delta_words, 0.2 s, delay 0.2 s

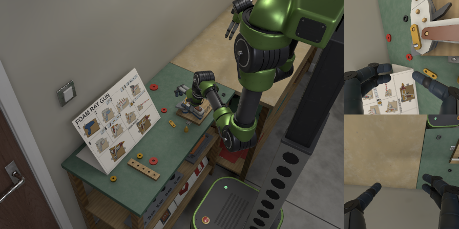R 352 984 1539, -14 97 22, -47 13 -87, 86, tips 0 -52 145, 12 52 147, -12 51 146. L 73 1152 1175, -55 67 51, 40 74 -55, 38, tips 0 28 130, 12 -26 131, -12 -27 131. Base. Camera 1281, 2 73 68, 100 -3 0

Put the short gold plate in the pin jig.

R away 1 open 1t500500500i500500500m500500500 L left 16 down 41 near 24 tipnear 22 cw 42 tipleft 9 close 9t500496498i500503499m500504499 B500500500
